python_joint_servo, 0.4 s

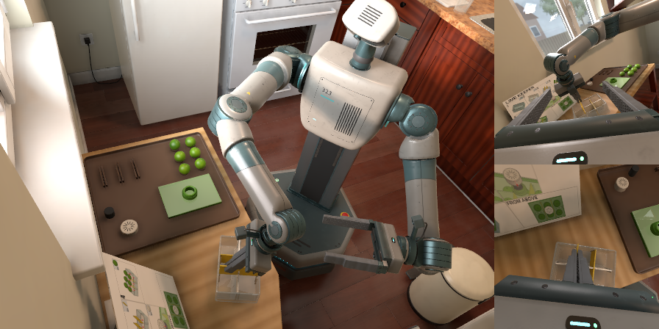R joints 100 1 -105 64 -96 95 122, 741 -30 99, 21 -38 -90, -87 -50 0, 2. L joints 34 30 1 116 -83 71 -44, 608 163 262, 36 -93 -7, -90 -33 -29, 128. Torso joints 556. Base. Camera 1144 147 1041, -60 -26 -75, -51 85 11
right.servo_j([1.751, 0.010, -1.837, 1.125, -1.672, 1.652, 2.129])
right.gripper.move(0.002)
left.servo_j([0.591, 0.529, 0.013, 2.020, -1.455, 1.235, -0.762])
left.gripper.move(0.128)
torso.move(0.556)
base.move(0.000, 0.000, 0.000)

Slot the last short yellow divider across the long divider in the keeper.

right.servo_j([1.734, 0.010, -1.845, 1.127, -1.683, 1.638, 2.137])
right.gripper.move(0.000)
